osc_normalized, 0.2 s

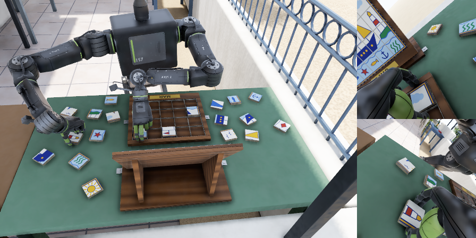R 362 -431 5, 0 0 -100, -90 43 0, 51, tips 15 15 124, 23 81 125, 6 81 125, -10 40 61, -21 40 56. L 417 -164 25, -1 0 -100, -99 15 1, 66, tips 15 -6 125, 24 -87 126, 6 -87 125, -10 -41 63, -22 -40 56. Base. Camera 1139 -234 793, -68 22 -70, 29 96 3

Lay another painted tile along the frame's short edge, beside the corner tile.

[0.000, 0.000, 0.000, 0.000, 0.000, 0.000, 0.26, 0.000, 0.000, 0.000, 0.000, 0.008, 0.000, 0.000, 0.000, 0.000, 0.000, 0.001, -0.011, -0.006, 0.004, -0.004, 0.000, 0.000, 0.000, 0.000, 0.000, 0.000, -0.38, 0.000, 0.000, 0.000, 0.000, 0.000, 0.000, 0.000, 0.000, 0.000, 0.001, -0.001, 0.006, 0.000, 0.000, 0.000, 0.000, 0.000, 0.000]
